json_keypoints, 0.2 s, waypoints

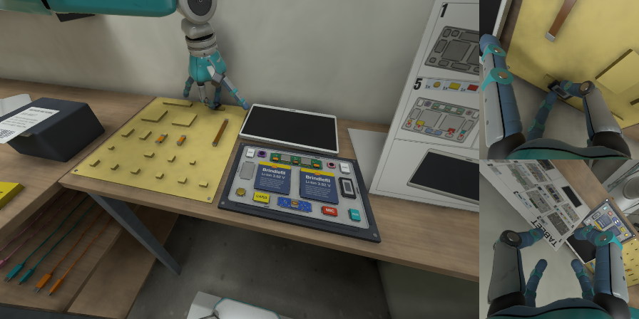R 442 -181 381, 10 -26 -96, 1 97 -26, 60, tips 0 -37 123, 36 0 123, 0 36 123, -36 0 123. L 572 184 24, 15 -3 -99, -97 18 -16, 11, tips 0 11 124, 92 0 113, 0 -13 124, -87 0 116. Base. Head 13 46. Camera 156 18 260, 68 16 -72, 22 -97 0
{"right": {"points": [429.5, -150.7, 496.8, 441.2, -220.1, 391.7, 442.3, -142.9, 371.2], "thumb": [0.0, -36.8, 123.0], "index": [36.4, 0.0, 122.7], "middle": [0.0, 36.4, 122.7], "ring": [-36.4, 0.0, 122.7]}, "left": {"points": [553.3, 187.1, 142.7, 556.6, 186.8, 21.8, 586.7, 181.1, 26.6], "thumb": [0.0, 11.5, 123.5], "index": [91.5, 0.0, 112.7], "middle": [0.0, -13.0, 124.0], "ring": [-86.8, 0.0, 115.8]}, "base": [0.0, 0.0, 0.000], "head": [0.227, 0.797]}

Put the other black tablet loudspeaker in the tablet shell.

{"right": {"points": [428.7, -150.8, 497.1, 440.5, -220.1, 392.0, 441.7, -143.1, 371.6], "thumb": [0.0, -36.4, 122.6], "index": [36.8, 0.0, 122.8], "middle": [0.0, 36.8, 122.8], "ring": [-36.8, 0.0, 122.8]}, "left": {"points": [528.1, 169.8, 163.1, 534.7, 170.5, 42.9, 553.0, 162.9, 45.5], "thumb": [0.0, 7.5, 121.5], "index": [90.5, 0.0, 113.7], "middle": [0.0, -5.0, 120.0], "ring": [-86.5, 0.0, 116.0]}, "base": [0.1, 0.0, -0.001], "head": [0.224, 0.795]}
